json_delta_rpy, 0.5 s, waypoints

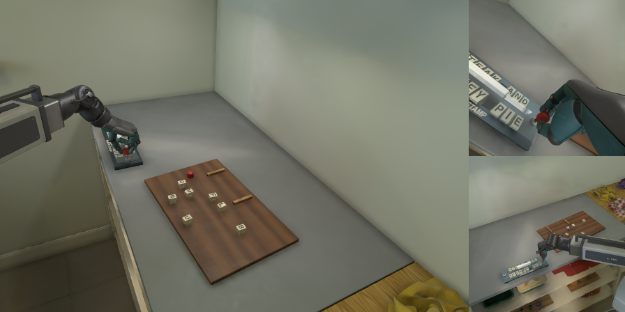R 616 219 64, -1 0 -100, 96 -28 0, 14, tips 15 32 122, 23 61 122, 6 61 122, -8 28 65, -17 31 57. Base. Camera 216 -673 654, 60 59 -54, 72 -69 6

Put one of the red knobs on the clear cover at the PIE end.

{"arm": {"position": {"x": 0.9, "y": 0.2, "z": -12.9}, "rotation": {"roll": 0.4, "pitch": -0.2, "yaw": 0.0}, "grip": 0.00, "thumb": {"thumb_x": 2.0, "thumb_y": 17.0, "thumb_z": -6.0}, "index": {"index_x": -1.3, "index_y": -8.1, "index_z": -1.8}, "middle": {"middle_x": 0.0, "middle_y": -6.8, "middle_z": -2.7}, "ring": {"ring_x": -0.1, "ring_y": 0.0, "ring_z": -1.3}, "little": {"little_x": 0.5, "little_y": 0.1, "little_z": 0.6}}}
